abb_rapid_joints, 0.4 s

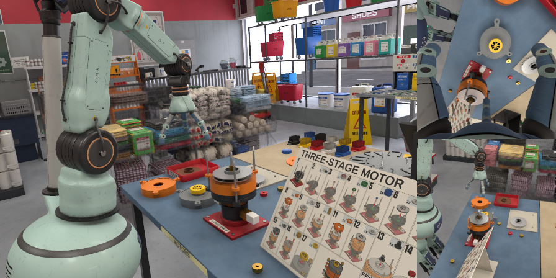R joints -22 -1 120 -4 54 24, 331 129 1062, 0 -1 -100, 100 0 0, 142, tips 0 -90 142, 77 44 142, -77 44 143. Torso joints 273. Base. Camera -186 -898 1327, 50 83 -24, 85 -53 -8
MoveAbsJ [-21.9,-1.0,119.8,-4.2,54.1,24.3], vmax, fine, tool0;
g_MoveTo 142.1;
Set_thumb [0.0,-89.7,142.3];
Set_index [77.2,44.4,142.4];
Set_middle [-77.0,44.5,142.6];
Set_torso [273.4];
Set_base [0.0,0.0,0.0];

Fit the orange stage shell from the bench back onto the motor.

MoveAbsJ [-35.5,5.6,117.5,-5.8,50.5,39.0], vmax, fine, tool0;
Set_thumb [0.0,-89.6,142.4];
Set_index [77.0,44.2,142.4];
Set_middle [-77.0,44.5,142.5];
Set_base [0.0,0.1,0.0];
